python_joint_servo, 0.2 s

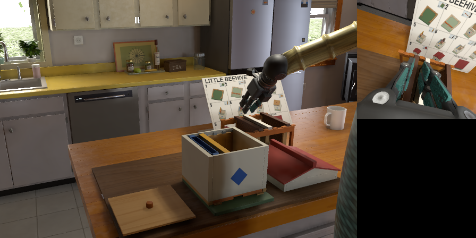R joints 123 40 47 105 63 47 80, 889 -207 203, 67 -1 -74, -1 -100 0, 21. Torso joints 771. Base. Camera -205 550 567, 88 -37 -30, -39 -92 -1
arm.servo_j([2.140, 0.690, 0.827, 1.841, 1.108, 0.822, 1.398])
arm.gripper.move(0.021)
torso.move(0.771)
base.move(0.000, 0.000, 0.000)

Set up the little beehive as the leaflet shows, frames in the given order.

arm.servo_j([2.134, 0.688, 0.826, 1.841, 1.100, 0.821, 1.406])
